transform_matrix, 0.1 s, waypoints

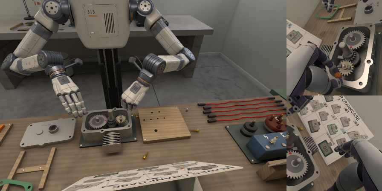R 517 -116 168, 34 8 -94, 76 56 32, 96, tips 15 -12 123, 21 106 124, 4 106 125, -13 107 122, -28 104 102. L 503 91 134, -12 -11 -99, -63 78 -1, 3, tips 15 -32 125, 16 -57 126, 6 -44 68, -10 -42 60, -22 -41 55. Base. Camera 991 64 604, -76 14 -63, 16 99 3
right matrix: -0.551 0.764 0.336 0.517 0.825 0.559 0.081 -0.116 -0.126 0.322 -0.938 0.168; gripper: 0.096; thumb: 0.015 -0.012 0.123; index: 0.021 0.106 0.124; middle: 0.004 0.106 0.125; ring: -0.013 0.107 0.122; little: -0.028 0.104 0.102
left matrix: -0.771 -0.626 -0.118 0.503 -0.617 0.780 -0.107 0.091 0.159 -0.010 -0.987 0.134; gripper: 0.003; thumb: 0.015 -0.032 0.125; index: 0.016 -0.057 0.126; middle: 0.006 -0.044 0.068; ring: -0.010 -0.042 0.060; little: -0.022 -0.041 0.055
base: 0.000 0.000 0.000

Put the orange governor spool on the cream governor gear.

right matrix: -0.551 0.764 0.336 0.517 0.825 0.559 0.083 -0.116 -0.125 0.323 -0.938 0.168
left matrix: -0.818 -0.556 -0.144 0.510 -0.548 0.831 -0.097 0.062 0.174 -0.001 -0.985 0.130; gripper: 0.000; thumb: 0.016 -0.039 0.124; index: 0.017 -0.052 0.125; middle: 0.006 -0.044 0.067; little: -0.021 -0.041 0.055
